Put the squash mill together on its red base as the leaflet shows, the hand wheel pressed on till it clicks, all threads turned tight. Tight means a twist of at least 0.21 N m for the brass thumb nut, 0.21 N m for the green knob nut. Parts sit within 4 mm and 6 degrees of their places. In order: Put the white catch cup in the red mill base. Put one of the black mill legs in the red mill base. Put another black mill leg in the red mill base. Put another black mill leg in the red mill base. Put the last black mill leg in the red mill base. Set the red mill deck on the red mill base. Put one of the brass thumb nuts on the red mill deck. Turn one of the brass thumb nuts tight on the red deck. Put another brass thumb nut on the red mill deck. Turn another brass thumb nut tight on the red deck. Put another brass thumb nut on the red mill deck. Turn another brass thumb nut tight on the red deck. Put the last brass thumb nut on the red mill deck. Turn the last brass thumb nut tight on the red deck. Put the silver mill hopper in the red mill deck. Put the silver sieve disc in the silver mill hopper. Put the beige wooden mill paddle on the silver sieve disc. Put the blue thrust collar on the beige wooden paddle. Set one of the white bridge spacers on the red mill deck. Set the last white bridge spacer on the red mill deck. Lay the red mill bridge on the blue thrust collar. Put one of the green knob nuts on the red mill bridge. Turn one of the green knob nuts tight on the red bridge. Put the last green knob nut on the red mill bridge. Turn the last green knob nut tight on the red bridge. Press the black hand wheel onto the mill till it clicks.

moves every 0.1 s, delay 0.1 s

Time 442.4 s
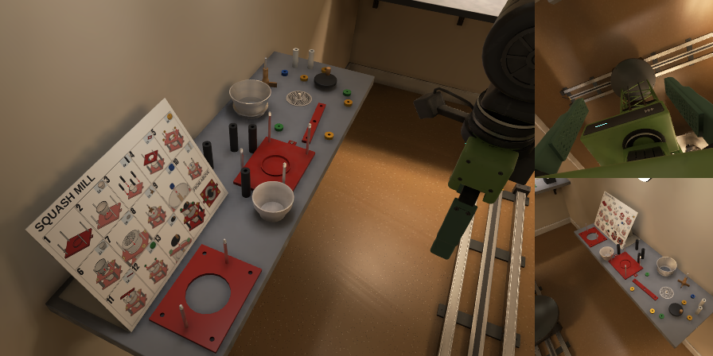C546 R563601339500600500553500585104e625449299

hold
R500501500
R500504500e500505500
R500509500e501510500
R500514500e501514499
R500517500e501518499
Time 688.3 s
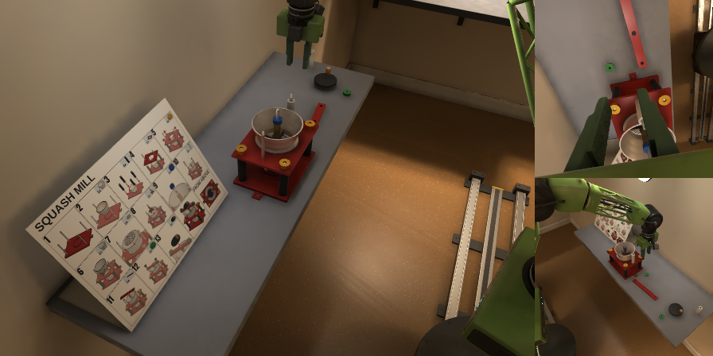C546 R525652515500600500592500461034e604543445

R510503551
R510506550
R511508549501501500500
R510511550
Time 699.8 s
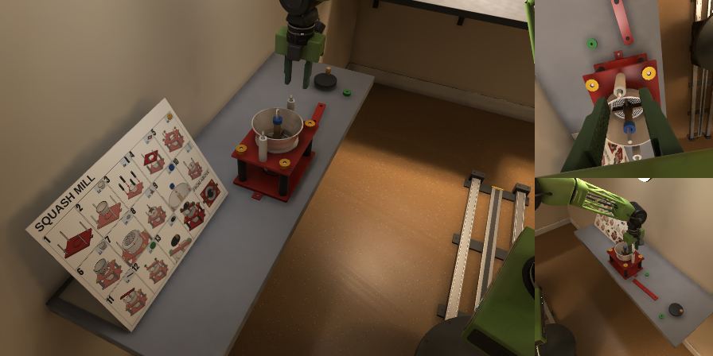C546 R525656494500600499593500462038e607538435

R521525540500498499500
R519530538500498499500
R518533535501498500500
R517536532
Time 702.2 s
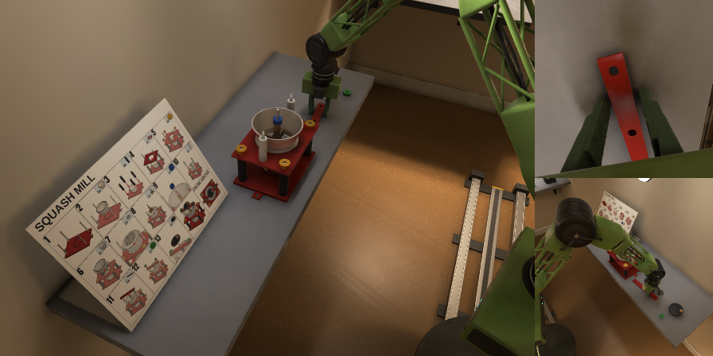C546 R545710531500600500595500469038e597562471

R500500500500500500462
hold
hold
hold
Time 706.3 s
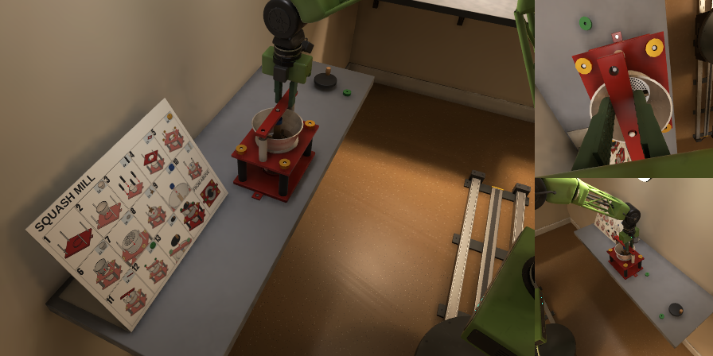C546 R515663479500600501591500459025e599539428

R500509500
hold
R500501500
hold
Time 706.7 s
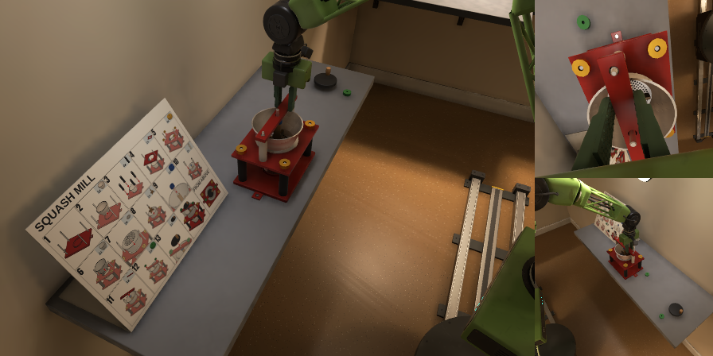C546 R515665479500600500591500459025e599540428

hold
R500500500500500500513
hold
hold
hold
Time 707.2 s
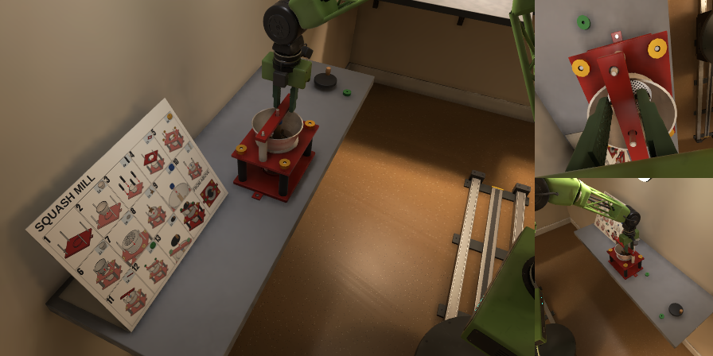C546 R515665479500600500591500459038e598540428

hold
hold
R500495500
R500486500
R501479501500498500500
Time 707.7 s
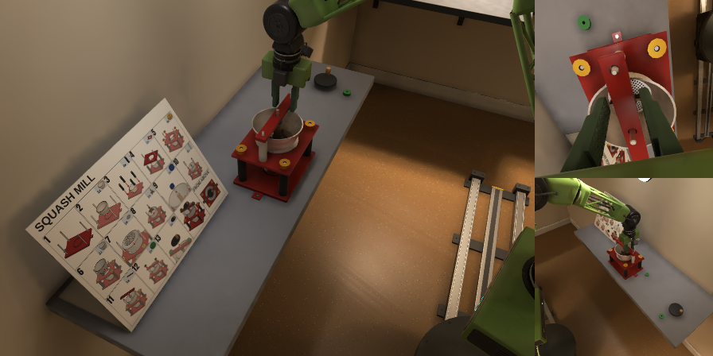C546 R515663479500600500591500459038e600539428

R500477502500495500500
R500481505500486500503
R499487509500475500503
R499492512500468500500
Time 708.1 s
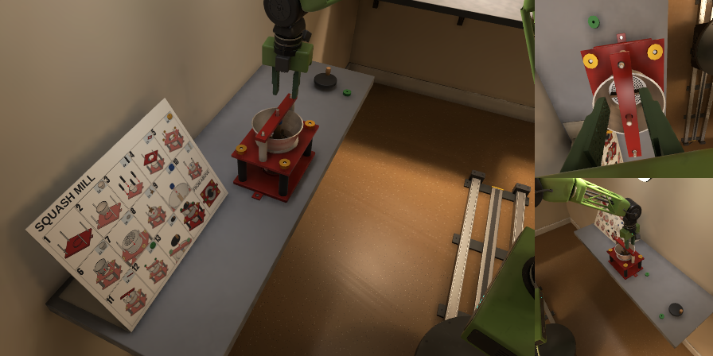C546 R515654481500600500598500480041e602538427

R498495513500465500500
R499497513500465500500
R499499513500465499500
R499500513500464500500
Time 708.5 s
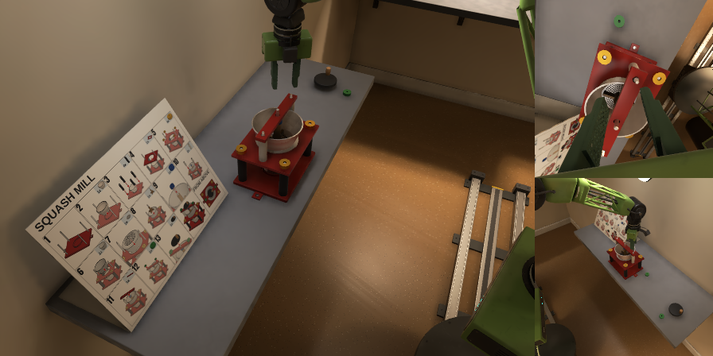C546 R514653487500600500595500532041e602539430

R499500513500464500500
R500499513500464500500
R499500513500464500500
R499501513500465500500
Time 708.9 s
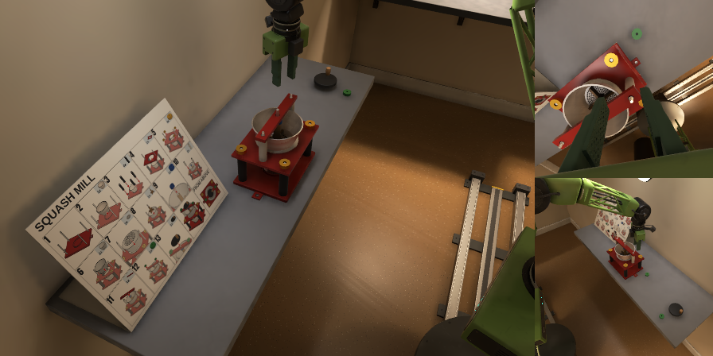C546 R514653493500600500564500577041e601541433

R499500513500465500500
R499500513500464500500
R499500513500464500500
R499501513501464500500
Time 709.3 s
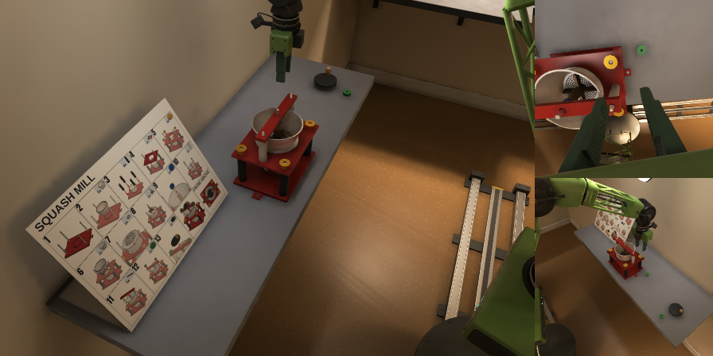C546 R514653498500600499515501599041e599543437

R499501513501465500500
R499504513500465500500
R499509514500464500500
R499515514500464500500
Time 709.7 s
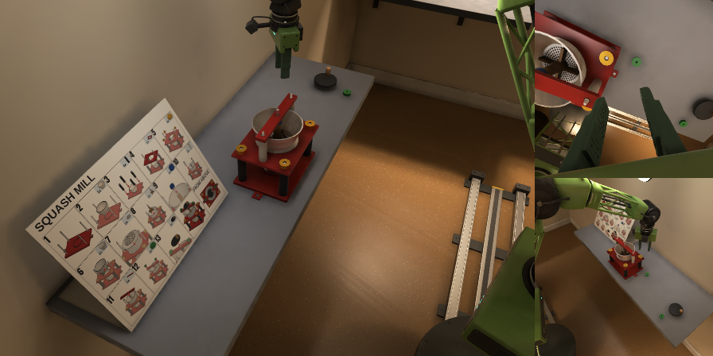C546 R513655504500600500461500592041e598545441

R499521513500464500500
R499531512500466500500
R499541511500469500500
R499548509500475500500
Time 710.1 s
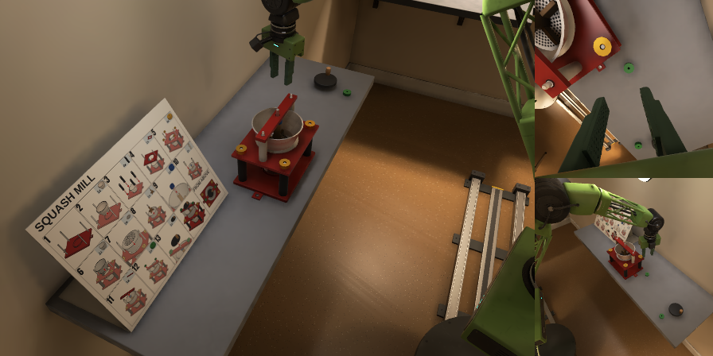C546 R513668510500600500421500561041e593550447

R500551507500482500500
R500550504501489500500
R500548502501493501500
R499539501
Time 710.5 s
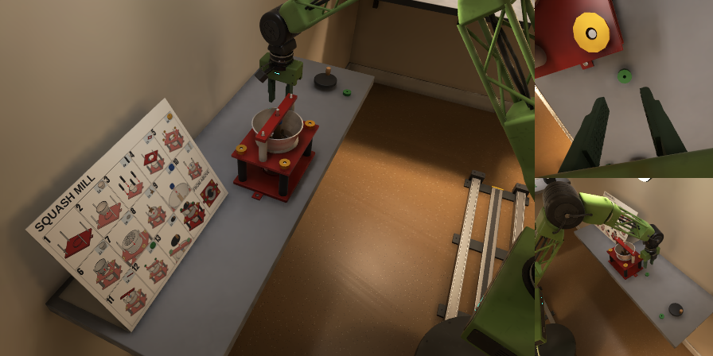C546 R513690512500600500410500544041e586558454

R500527501500499500500
R500514500
R500506500
hold
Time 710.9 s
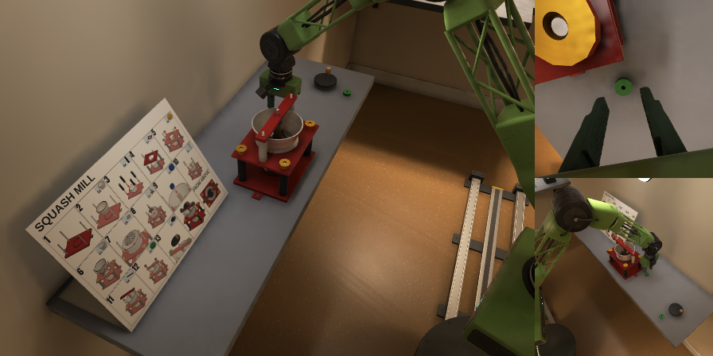C546 R513698512500600500410500543041e583562456

hold
R500507500
R501515500
R501522500
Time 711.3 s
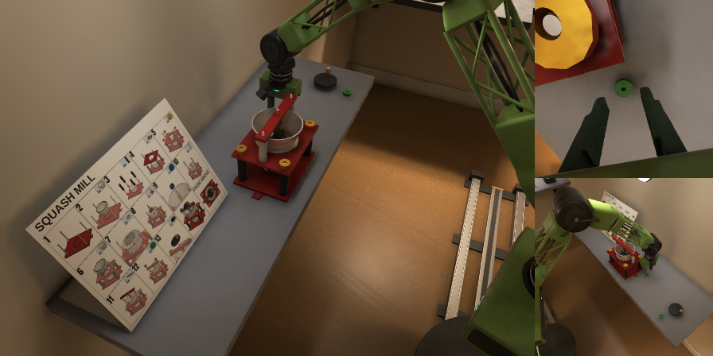C546 R513701512500600500410500543041e582563457

R501522500
R500519500
R500512500
R500505500
